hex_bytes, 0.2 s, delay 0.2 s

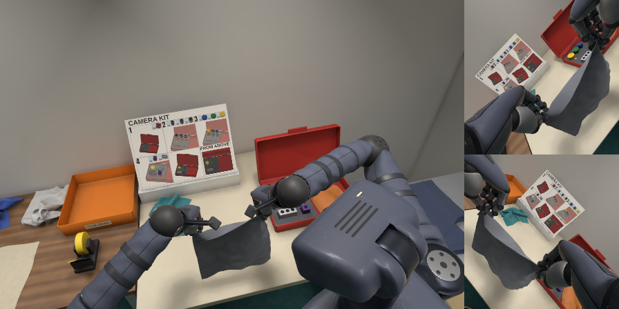R 40 703 546, 0 100 0, -48 0 88, 0, tips 14 42 124, 22 50 125, 2 48 126, -12 47 122, -28 49 109. L -155 719 507, 0 100 0, -9 0 -100, 0, tips 17 -47 122, 26 -57 126, 4 -53 124, -13 -49 122, -27 -51 109. Base. Camera 977, -4 64 76, 100 7 0

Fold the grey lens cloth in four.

7FD81381A800800800FFF8008008008008008008008008008008008008008008007FE7F1821800800800FFF800800800800800800800800800800800800800800800800800800
